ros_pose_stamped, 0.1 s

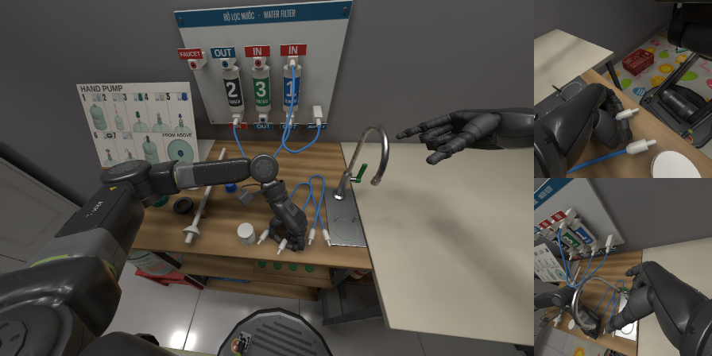R 525 -158 244, -28 81 -52, 95 15 -28, 72, tips 15 -12 123, 15 106 124, 6 44 74, -10 40 66, -21 39 60. L 351 61 -4, -37 9 -93, 23 97 0, 5, tips 18 -31 106, 18 -59 108, 6 -44 74, -10 -40 66, -21 -39 60. Base. Head 18 39. Camera 175 25 482, 61 24 -75, 30 -95 -6
right_pose: {position: {x: 0.5248, y: -0.1576, z: 0.2444}, orientation: {x: -0.615, y: -0.617, z: -0.213, w: 0.442}}
right_gripper: {position: 0.0719}
right_thumb: {thumb_x: 0.0151, thumb_y: -0.0123, thumb_z: 0.1230}
right_index: {index_x: 0.0153, index_y: 0.1056, index_z: 0.1237}
right_middle: {middle_x: 0.0060, middle_y: 0.0436, middle_z: 0.0743}
right_ring: {ring_x: -0.0101, ring_y: 0.0400, ring_z: 0.0665}
right_little: {little_x: -0.0212, little_y: 0.0389, little_z: 0.0599}
left_pose: {position: {x: 0.3508, y: 0.0611, z: -0.0041}, orientation: {x: -0.113, y: -0.975, z: -0.023, w: 0.192}}
left_gripper: {position: 0.0054}
left_thumb: {thumb_x: 0.0178, thumb_y: -0.0308, thumb_z: 0.1060}
left_index: {index_x: 0.0185, index_y: -0.0587, index_z: 0.1077}
left_middle: {middle_x: 0.0064, middle_y: -0.0437, middle_z: 0.0743}
left_ring: {ring_x: -0.0102, ring_y: -0.0402, ring_z: 0.0658}
left_little: {little_x: -0.0213, little_y: -0.0389, little_z: 0.0596}
base: {forward: 0.0000, left: 0.0000, turn_left: 0.000}
head: {pan: 0.312, tilt: 0.681}

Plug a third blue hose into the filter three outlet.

right_pose: {position: {x: 0.5248, y: -0.1575, z: 0.2445}, orientation: {x: -0.615, y: -0.617, z: -0.213, w: 0.442}}
right_gripper: {position: 0.0716}
right_thumb: {thumb_x: 0.0149, thumb_y: -0.0120, thumb_z: 0.1231}
right_index: {index_x: 0.0156, index_y: 0.1057, index_z: 0.1242}
right_middle: {middle_x: 0.0057, middle_y: 0.0431, middle_z: 0.0744}
right_ring: {ring_x: -0.0101, ring_y: 0.0400, ring_z: 0.0662}
right_little: {little_x: -0.0217, little_y: 0.0390, little_z: 0.0596}
left_pose: {position: {x: 0.3506, y: 0.0621, z: -0.0040}, orientation: {x: -0.113, y: -0.974, z: -0.023, w: 0.193}}
left_gripper: {position: 0.0011}
left_thumb: {thumb_x: 0.0177, thumb_y: -0.0339, thumb_z: 0.1060}
left_index: {index_x: 0.0191, index_y: -0.0550, index_z: 0.1076}
left_middle: {middle_x: 0.0063, middle_y: -0.0438, middle_z: 0.0736}
left_ring: {ring_x: -0.0103, ring_y: -0.0402, ring_z: 0.0654}
left_little: {little_x: -0.0210, little_y: -0.0388, little_z: 0.0596}
base: {forward: 0.0002, left: 0.0000, turn_left: 0.000}
